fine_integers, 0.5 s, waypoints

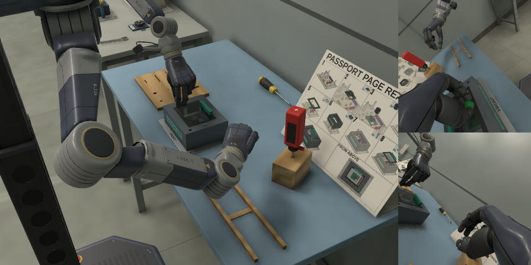R 420 -309 152, 47 47 -74, 52 53 67, 12, tips 15 33 124, 24 60 126, 6 60 125, -10 40 66, -22 39 60. L 382 9 126, -1 0 -100, 1 100 0, 9, tips 15 -32 124, 24 -57 125, 7 -56 126, -10 -42 56, -22 -42 51. Base. Camera -27 -1079 845, 32 74 -59, 90 -43 -6
42003,-30912,15180,10315,24957,9587,1231,1519,3299,12440,2397,6030,12550,616,6030,12510,-969,4013,6586,-2157,3922,5977,38171,882,12607,-120,-31361,-9,931,1546,-3228,12396,2433,-5738,12519,672,-5580,12573,-1004,-4245,5588,-2181,-4200,5102,0,0,0

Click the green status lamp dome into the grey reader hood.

42013,-31005,15146,10316,24956,9588,1232,1492,3261,12419,2402,6045,12555,604,6021,12505,-971,4017,6618,-2129,3924,5952,37805,-7894,10867,-80,-31387,60,0,1641,-5134,11721,2184,-4856,12129,556,-4602,12077,-1013,-4266,5563,-2140,-4190,5115,-8,2,-1
